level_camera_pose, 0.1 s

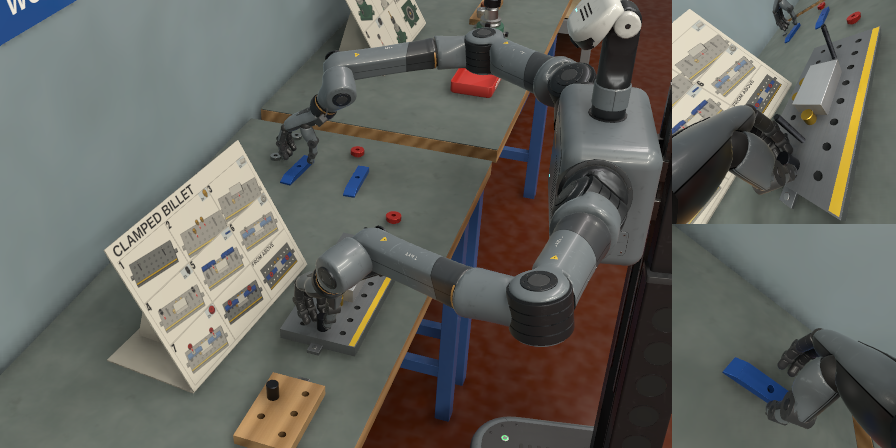R -99 1123 1952, 1 100 0, -90 0 44, 46, tips 17 16 123, 26 78 125, 6 78 125, -15 78 121. L -32 1115 1333, 0 100 1, 49 0 -87, 13, tips 17 -32 123, 25 -62 124, 6 -62 124, -13 -57 120. Camera 2025, 0 56 83, 100 1 0
R475781738501600500410500544046t500500500i500500500m500500500r500500500 L492779583500600501549500413013t500500500i500500500m500500500r500500500

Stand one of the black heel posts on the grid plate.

L492779583501600501549500413000t500501500i500501500m500501500r500499500
